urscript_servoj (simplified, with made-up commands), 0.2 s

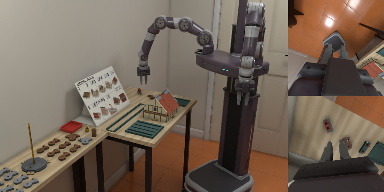R joints 51 58 17 84 -33 22 -79, 299 -552 114, -14 -15 -98, -85 52 4, 24. L joints 30 14 35 108 0 25 13, 331 344 259, -3 -2 -100, 68 -73 -1, 28. Torso joints 860. Base. Camera 1748 1300 948, -57 -73 -37, -79 62 0
right: servoj([0.8855, 1.0156, 0.2934, 1.4714, -0.5698, 0.3895, -1.3771])
right: rq_move(191)
left: servoj([0.5265, 0.2415, 0.6035, 1.8861, 0.0038, 0.4447, 0.2235])
left: rq_move(178)
set_torso([0.860])
set_base([0.000, 0.000, 0.0000])

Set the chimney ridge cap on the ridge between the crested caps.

right: servoj([0.9769, 1.1495, 0.2316, 1.3529, -0.5527, 0.3595, -1.5786])
left: servoj([0.5255, 0.2418, 0.6035, 1.8858, 0.0015, 0.4444, 0.2266])
set_base([0.000, 0.000, 0.0002])
